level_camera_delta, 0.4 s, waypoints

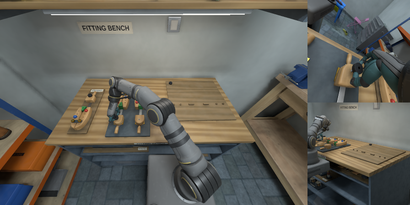R -229 550 346, 0 100 0, -40 0 -91, 14, tips 13 20 91, 14 56 92, 5 37 53. Base. Head 0 49. Camera 624, 0 76 65, 100 0 0

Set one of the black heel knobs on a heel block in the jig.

R501507501500499499486t501505497i501493497m500501499
